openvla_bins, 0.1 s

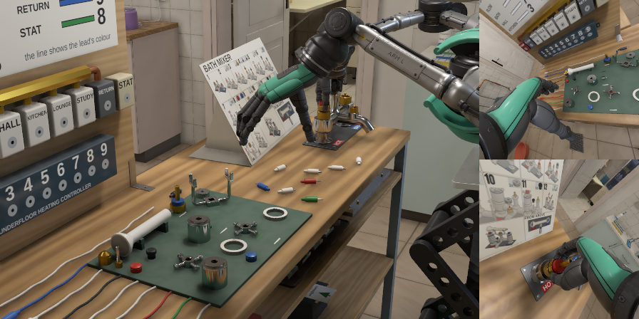R 243 -157 1860, -1 93 36, -4 -36 93, 27, tips 15 25 124, 24 67 125, 7 68 125, -10 43 56, -22 42 51. L 67 -42 1139, 0 93 37, 100 1 -1, 96, tips 15 12 123, 21 -106 124, 4 -106 125, -13 -107 122, -28 -104 102. Base. Camera 648, 0 -93 -36

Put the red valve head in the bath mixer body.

128 128 128 128 164 143 33 128 128 128 128 128 128 128 128 128 128 128 128 128 128 128 128 128 128 128 128 128 255 128 128 128 128 128 128 128 128 128 128 128 128 128 128 128 128 128 128
